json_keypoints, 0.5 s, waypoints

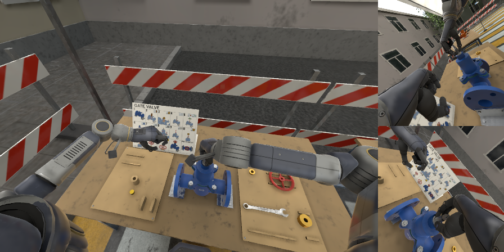R 427 -1 1023, 0 0 -100, 91 41 0, 10, tips 16 35 124, 23 59 125, 6 61 124, -10 41 58, -21 40 52. L 479 202 997, 17 -42 -89, -33 83 -45, 13, tips 18 -27 107, 17 -67 107, 6 -43 74, -10 -40 66, -22 -39 59. Base. Camera 113 15 1515, 70 12 -70, 17 -99 0
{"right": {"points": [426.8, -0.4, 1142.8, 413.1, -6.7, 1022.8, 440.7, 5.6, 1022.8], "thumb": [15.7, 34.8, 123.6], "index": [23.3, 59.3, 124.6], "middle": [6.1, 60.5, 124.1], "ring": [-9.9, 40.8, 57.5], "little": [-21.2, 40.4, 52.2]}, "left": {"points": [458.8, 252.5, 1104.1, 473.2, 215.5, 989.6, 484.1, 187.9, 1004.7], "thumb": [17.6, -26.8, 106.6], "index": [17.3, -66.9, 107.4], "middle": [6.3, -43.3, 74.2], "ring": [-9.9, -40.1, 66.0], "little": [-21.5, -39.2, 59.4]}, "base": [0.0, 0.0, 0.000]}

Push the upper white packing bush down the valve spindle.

{"right": {"points": [427.2, -0.6, 1139.0, 412.7, -7.3, 1019.0, 441.8, 5.6, 1019.0], "thumb": [15.0, 33.7, 123.9], "index": [23.2, 60.8, 125.5], "middle": [6.3, 62.2, 124.8], "ring": [-10.3, 41.1, 60.3], "little": [-21.4, 40.4, 54.6]}, "left": {"points": [458.7, 252.4, 1104.4, 473.1, 215.6, 989.8, 484.0, 187.9, 1005.0], "thumb": [17.6, -26.6, 106.7], "index": [17.1, -66.7, 107.3], "middle": [6.2, -43.3, 74.3], "ring": [-9.9, -40.2, 65.5], "little": [-21.5, -38.7, 59.0]}, "base": [0.2, 0.1, 0.000]}
